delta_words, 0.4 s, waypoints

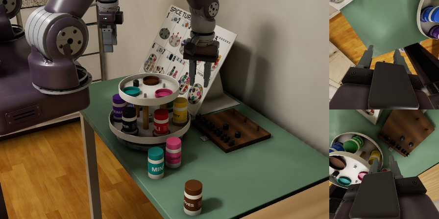R 105 528 1131, -2 100 -1, 97 1 -25, 31. L -182 503 1368, 1 100 0, -8 0 -100, 60. Base. Camera 704, 0 48 88, 100 0 0

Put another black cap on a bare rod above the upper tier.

R right 89 down 115 near 8 ccw 4 tipright 1 L right 0 tipaway 0 B500500500
